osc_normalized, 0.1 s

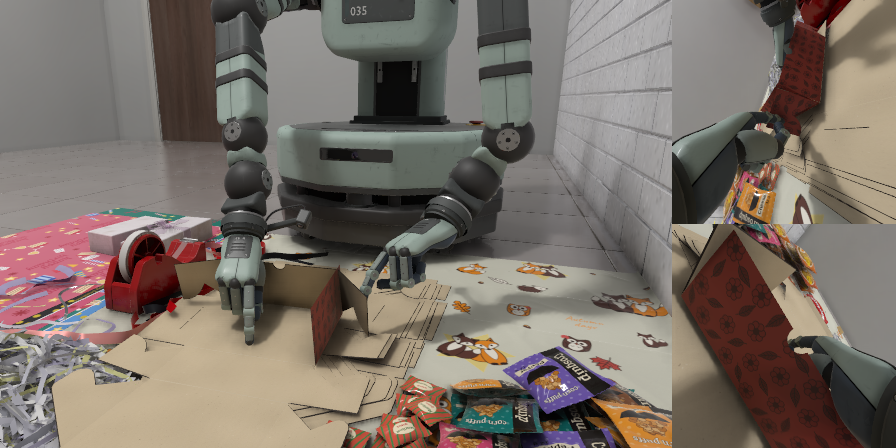R 559 -55 12, 3 1 -100, 95 32 3, 0, tips 28 66 80, 25 92 102, 5 34 54, -8 32 49. L 503 146 47, 31 0 -95, -73 64 -24, 0, tips 27 -65 79, 25 -94 101, 4 -34 54, -8 -31 49. Camera 1062 260 307, -91 -33 -26, -35 94 0

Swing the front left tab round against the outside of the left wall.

[0.000, 0.000, 0.000, 0.000, 0.000, 0.000, 1.00, 0.000, 0.000, 0.000, 0.000, 0.000, 0.000, 0.000, 0.000, 0.000, 0.000, 0.000, 0.000, 0.000, 0.000, 0.000, 0.000, 0.000, 0.000, 1.00, 0.000, 0.000, 0.000, -0.002, 0.018, 0.003, 0.000, 0.000, 0.000, 0.000, 0.000, 0.000]
